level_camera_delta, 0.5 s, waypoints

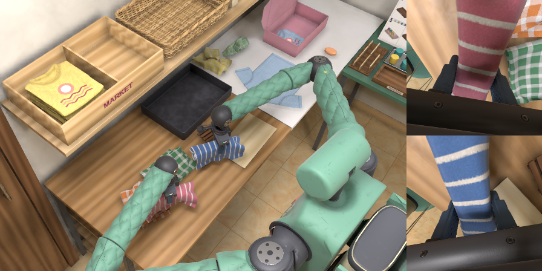R 121 1518 1096, -1 100 0, -33 0 94, 43. L -89 1518 848, 0 100 0, -34 -1 94, 43. Base. Camera 2474, 3 80 61, 100 -4 0

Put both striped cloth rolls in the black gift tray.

R499499499500500500496 L499500499500499500496 B502495500
